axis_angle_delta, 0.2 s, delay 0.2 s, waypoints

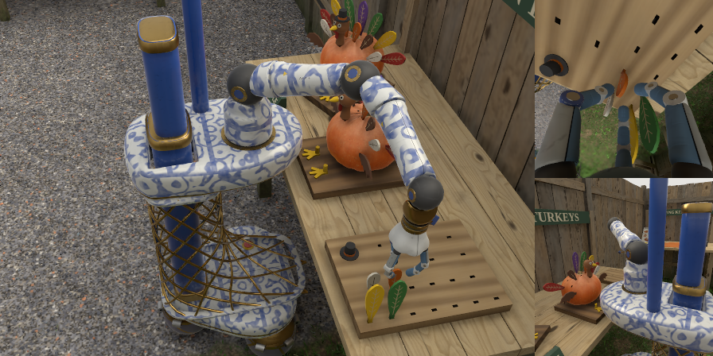R 329 -520 129, -7 0 -100, 0 -100 0, 35, tips 0 -25 147, 22 13 147, -23 13 147. Base. Camera -174 -1303 1230, 16 72 -68, 98 -21 0

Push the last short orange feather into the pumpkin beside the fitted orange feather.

position: -0.1 0.0 -2.6; rotation: 0.24 0.97 0.02 0.1; gripper: 0.8; thumb: 0.0 1.3 -0.1; index: -1.1 -0.6 0.0; middle: 1.2 -0.6 -0.1
base: 0.0 0.0 0.0
